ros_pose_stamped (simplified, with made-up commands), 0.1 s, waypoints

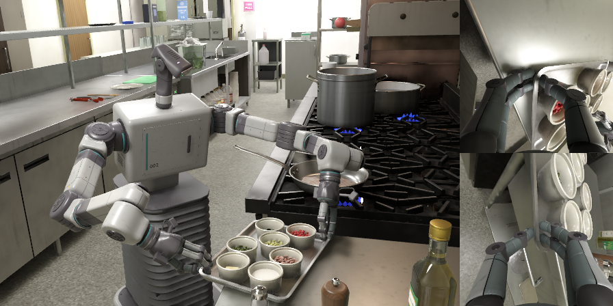R 801 -221 918, 29 72 -63, 64 34 69, 6, tips 0 -12 145, 12 12 147, -12 11 147. L 851 136 920, 35 -43 -83, 39 -74 54, 4, tips 0 11 146, 12 -11 147, -12 -10 146. Camera 1647 -644 1521, -81 49 -31, 53 85 -3
right_pose: {position: {x: 0.8009, y: -0.2209, z: 0.9175}, orientation: {x: -0.380, y: -0.819, z: -0.430, w: 0.021}}
right_gripper: {position: 0.0061}
right_thumb: {thumb_x: 0.0000, thumb_y: -0.0116, thumb_z: 0.1455}
right_index: {index_x: 0.0115, index_y: 0.0120, index_z: 0.1469}
right_middle: {middle_x: -0.0115, middle_y: 0.0113, middle_z: 0.1467}
left_pose: {position: {x: 0.8515, y: 0.1362, z: 0.9202}, orientation: {x: 0.926, y: 0.247, z: 0.118, w: 0.262}}
left_gripper: {position: 0.0044}
left_thumb: {thumb_x: 0.0000, thumb_y: 0.0109, thumb_z: 0.1458}
left_index: {index_x: 0.0115, index_y: -0.0114, index_z: 0.1468}
left_middle: {middle_x: -0.0115, middle_y: -0.0099, middle_z: 0.1462}

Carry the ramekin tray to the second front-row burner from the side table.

right_pose: {position: {x: 0.8012, y: -0.2197, z: 0.9163}, orientation: {x: -0.381, y: -0.818, z: -0.431, w: 0.022}}
right_gripper: {position: 0.0000}
right_thumb: {thumb_x: 0.0000, thumb_y: -0.0126, thumb_z: 0.1455}
right_index: {index_x: 0.0115, index_y: 0.0110, index_z: 0.1469}
right_middle: {middle_x: -0.0115, middle_y: 0.0049, middle_z: 0.1467}
left_pose: {position: {x: 0.8520, y: 0.1354, z: 0.9179}, orientation: {x: 0.926, y: 0.244, z: 0.112, w: 0.264}}
left_gripper: {position: 0.0000}
left_thumb: {thumb_x: 0.0000, thumb_y: 0.0099, thumb_z: 0.1459}
left_index: {index_x: 0.0115, index_y: -0.0041, index_z: 0.1459}
left_middle: {middle_x: -0.0115, middle_y: -0.0103, middle_z: 0.1463}
